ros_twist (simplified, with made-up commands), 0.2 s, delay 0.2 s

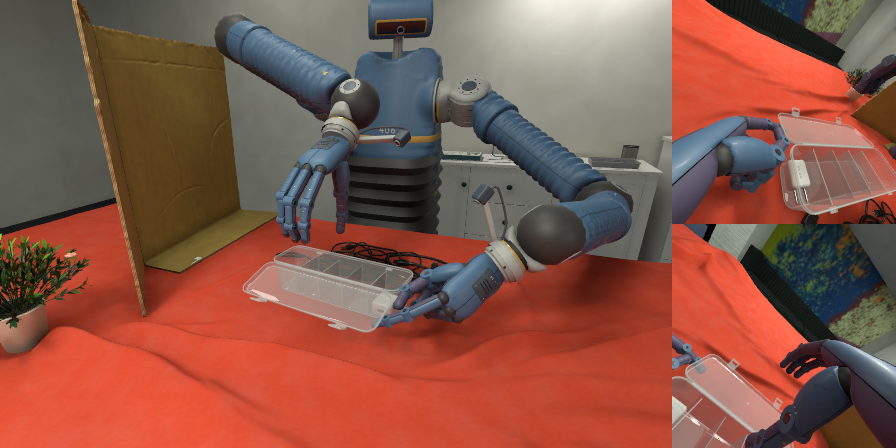R 865 140 150, 21 -2 -98, 97 -11 21, 98, tips 15 -15 141, 23 98 142, 6 98 142, -10 99 137. L 833 264 46, -22 -88 -42, -94 7 34, 0, tips 35 -90 107, 29 -118 142, 6 -31 68, -9 -28 62. Camera 1366 404 357, -85 -41 -33, -42 91 -3

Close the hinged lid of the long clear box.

right_twist: {linear: {x: 0.000, y: 0.000, z: 0.000}, angular: {x: 0.00, y: 0.00, z: 0.00}}
right_gripper: {position: 0.098}
right_thumb: {thumb_x: 0.000, thumb_y: 0.000, thumb_z: 0.000}
right_index: {index_x: 0.000, index_y: 0.000, index_z: 0.000}
right_middle: {middle_x: 0.000, middle_y: 0.000, middle_z: 0.000}
right_ring: {ring_x: 0.000, ring_y: 0.000, ring_z: 0.000}
left_twist: {linear: {x: -0.014, y: 0.003, z: 0.104}, angular: {x: 0.00, y: 0.00, z: 0.00}}
left_gripper: {position: 0.000}
left_thumb: {thumb_x: 0.000, thumb_y: 0.000, thumb_z: 0.000}
left_index: {index_x: 0.000, index_y: 0.000, index_z: 0.000}
left_middle: {middle_x: 0.000, middle_y: 0.000, middle_z: 0.000}
left_ring: {ring_x: 0.000, ring_y: 0.000, ring_z: 0.000}
